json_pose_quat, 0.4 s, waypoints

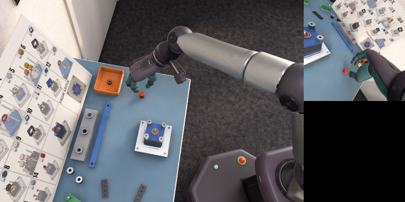R 462 -415 80, -1 0 -100, 100 2 -1, 24, tips 15 28 124, 24 66 125, 6 66 126, -10 41 66, -22 39 59. Base. Camera 584 14 925, -15 -40 -91, -97 24 6
{"arm": {"position": [0.462, -0.415, 0.080], "rotation": [0.004, -0.700, -0.714, 0.004], "gripper": 0.024, "thumb": [0.015, 0.028, 0.124], "index": [0.024, 0.066, 0.125], "middle": [0.006, 0.066, 0.126], "ring": [-0.010, 0.041, 0.066], "little": [-0.022, 0.039, 0.059]}, "base": [0.000, 0.000, 0.000]}

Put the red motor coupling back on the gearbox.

{"arm": {"position": [0.460, -0.417, 0.023], "rotation": [0.001, -0.691, -0.723, -0.001], "thumb": [0.015, 0.027, 0.124], "middle": [0.006, 0.066, 0.125], "little": [-0.021, 0.039, 0.058]}}
